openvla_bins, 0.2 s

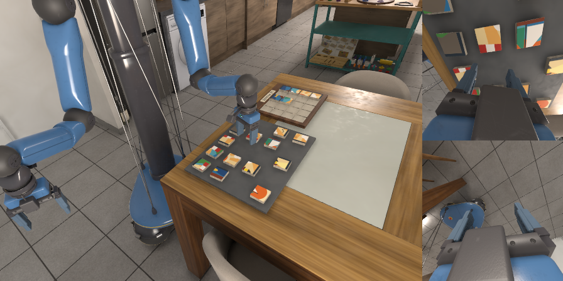R -474 219 731, 8 77 64, -87 37 -33, 94. L 139 -17 992, 8 76 64, 57 49 -66, 66. Base. Camera 1452, -8 -77 -64

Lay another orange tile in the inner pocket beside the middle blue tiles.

128 128 128 128 128 128 255 104 152 106 125 104 106 179 128 128 128
